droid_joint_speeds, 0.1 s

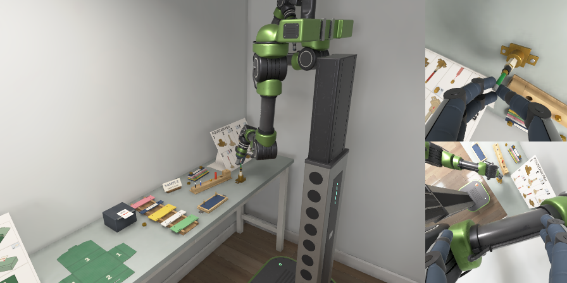R joints 17 81 134 -12 109 0, 246 -234 1629, 10 8 -99, 89 -45 5, 126, tips 0 -75 146, 12 74 147, -12 74 147. L joints -44 -1 92 -22 -93 -31, 431 -64 949, 38 -38 -85, -6 90 -43, 0, tips 0 8 146, 12 -9 148, -12 -5 145. Torso joints 832. Base. Camera -557 1335 1723, 61 -71 -35, -76 -65 -3

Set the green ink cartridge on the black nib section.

[0.00, 0.00, 0.00, 0.00, 0.00, 0.00, 0.00, 0.000, 0.000, 0.000, 0.000, 0.000, 0.000, 0.000, 0.000, 0.000, 0.00, 0.00, 0.00, 0.00, 0.00, 0.00, 1.00, 0.000, 0.000, 0.000, 0.000, 0.000, 0.000, 0.000, 0.000, 0.000, 0.000, 0.000, 0.000, 0.00]
